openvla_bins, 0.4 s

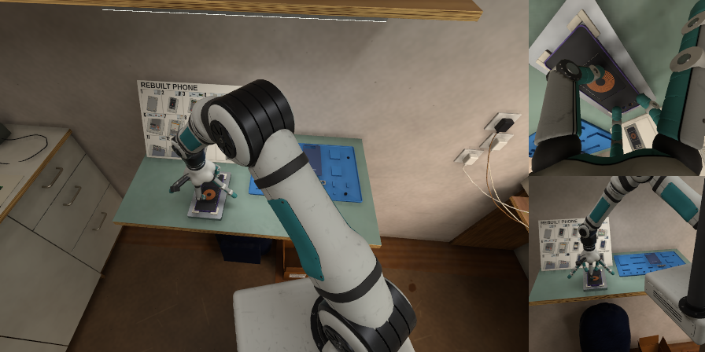R -212 36 945, 1 51 86, 9 -86 51, 68, tips 0 -42 146, 113 -37 129, 25 34 146, -25 34 146, -111 -36 131. Base. Camera 817, 0 -61 -79

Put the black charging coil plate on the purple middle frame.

127 127 124 128 128 128 111 128 128 128 128 128 128 128 128 128 128 128 128 128 128 128 128 128 128
